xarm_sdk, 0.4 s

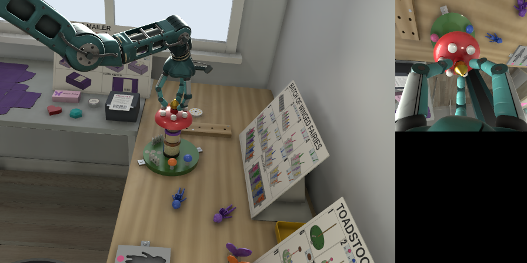R 563 209 224, -11 -15 -98, -57 -80 18, 40, tips 0 -28 152, 24 14 152, -25 14 152. Base. Camera 328 -697 785, 27 77 -58, 96 -27 10
arm.set_servo_cartesian([562.5, 209.0, 224.0, 169.4, 0.2, -35.5])
arm.set_gripper_position(228)
arm.move_thumb(0.0, -28.3, 152.4)
arm.move_index(24.1, 13.9, 152.4)
arm.move_middle(-24.6, 14.2, 152.3)
base.move(0.0, 0.0, 0.0)

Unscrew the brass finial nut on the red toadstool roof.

arm.set_servo_cartesian([562.4, 209.2, 223.7, 169.4, 0.1, -35.2])
arm.set_gripper_position(172)
arm.move_thumb(0.0, -23.3, 152.4)
arm.move_index(20.1, 11.9, 152.4)
arm.move_middle(-20.6, 12.2, 152.3)
